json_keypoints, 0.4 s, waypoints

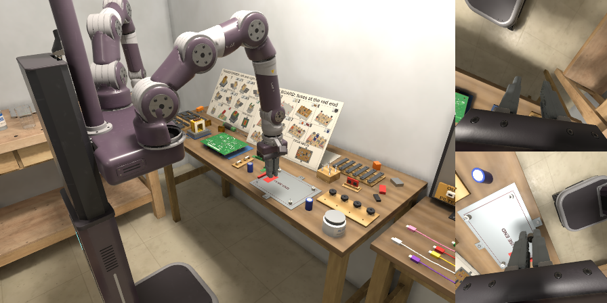R 418 -255 108, 0 -1 -100, -97 23 0, 11. L 246 420 159, 0 0 -100, -30 96 0, 36. Base. Camera -228 -893 678, 52 72 -47, 79 -60 -5
{"right": {"points": [418.0, -253.1, 227.6, 432.7, -258.5, 107.6, 402.5, -251.2, 107.6]}, "left": {"points": [246.9, 420.4, 279.4, 238.1, 446.5, 159.4, 254.7, 393.3, 159.5]}, "base": [0.0, 0.0, 0.000]}

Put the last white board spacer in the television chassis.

{"right": {"points": [435.1, -172.9, 210.9, 443.9, -176.0, 90.8, 424.5, -170.9, 90.9]}, "left": {"points": [247.2, 420.9, 279.2, 238.5, 446.9, 159.1, 255.0, 393.7, 159.3]}, "base": [-0.1, 0.1, 0.000]}
